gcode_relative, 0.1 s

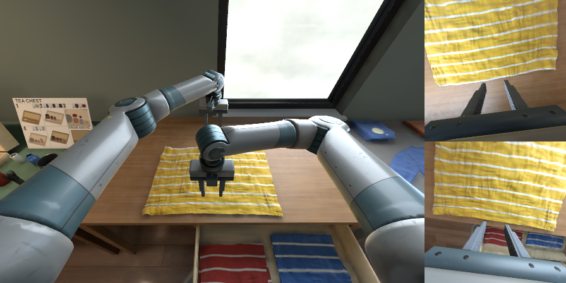R 412 1 953, 0 0 -100, 0 -100 0, 52. L 752 -4 954, 0 0 -100, 0 100 0, 52. Base. Head 0 45. Camera 138 0 1493, 70 0 -71, 0 -100 0

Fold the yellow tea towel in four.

T1 G91 G1 X0.0 Y-0.1 Z-9.9
T2 G91 G1 X-0.1 Y-0.3 Z-9.9
